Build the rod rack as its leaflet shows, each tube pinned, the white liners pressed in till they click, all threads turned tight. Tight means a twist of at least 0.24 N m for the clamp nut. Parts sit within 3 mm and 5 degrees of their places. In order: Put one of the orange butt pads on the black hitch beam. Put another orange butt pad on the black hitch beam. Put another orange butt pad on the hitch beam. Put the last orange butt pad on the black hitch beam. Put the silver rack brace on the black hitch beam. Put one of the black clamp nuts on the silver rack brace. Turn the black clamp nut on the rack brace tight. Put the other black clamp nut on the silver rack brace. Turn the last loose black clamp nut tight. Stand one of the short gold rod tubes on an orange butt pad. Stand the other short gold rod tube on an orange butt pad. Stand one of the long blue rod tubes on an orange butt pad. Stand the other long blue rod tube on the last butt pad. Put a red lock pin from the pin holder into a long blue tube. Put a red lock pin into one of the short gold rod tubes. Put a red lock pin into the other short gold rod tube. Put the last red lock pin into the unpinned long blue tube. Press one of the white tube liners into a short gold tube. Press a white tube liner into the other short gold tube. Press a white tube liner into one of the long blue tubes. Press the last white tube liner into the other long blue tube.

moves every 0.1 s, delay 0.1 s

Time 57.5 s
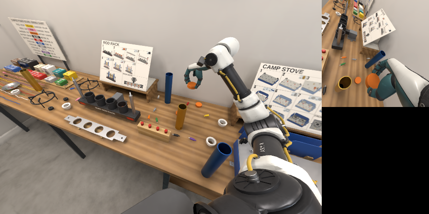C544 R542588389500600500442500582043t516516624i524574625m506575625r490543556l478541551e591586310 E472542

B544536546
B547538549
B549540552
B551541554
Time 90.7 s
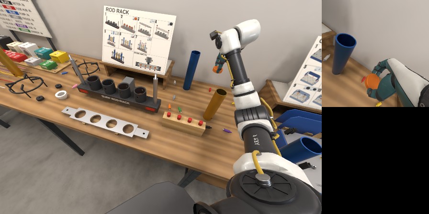C548 R582584400500600500530500596043t516514624i524572625m506573625r490542556l478542551e584584313 E472542

R499498500
hold
hold
hold
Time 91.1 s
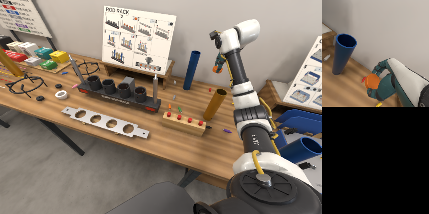C548 R582584401500600500529500596043t516514624i524572625m506573625r490542556l478542551e584584314 E472542

hold
R500493498e501495499
R500484498501500500500e499487499
R500474498e496479499
R499469498e493474501
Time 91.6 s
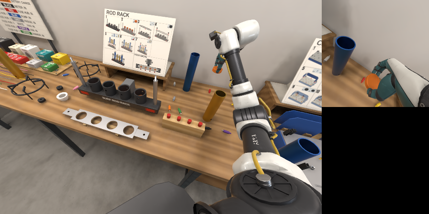C548 R582583401500600500529500596043t516514624i524572625m506573625r490542556l478542551e583584314 E472542

R499466498e490472503
R499469498e491473502
R499474499e494475500
R499477499e495476499
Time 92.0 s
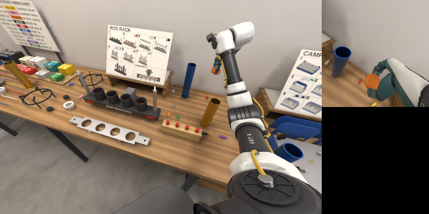C546 R579582406500600501529499596043t516514624i524572625m506573625r490542556l478542551e577584319 E472542

R500477499e496476499
R499477499e496476499
R499481499e498477497
R499488499e499484497
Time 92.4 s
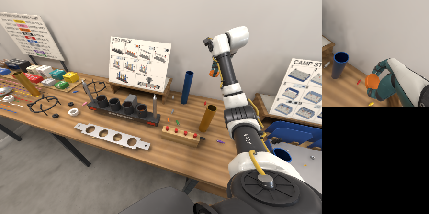C544 R577584409500600501529499596043t516514624i524572625m506573625r490542556l478542551e573586322 E472542

hold
R499500498
hold
R499497499500500500500
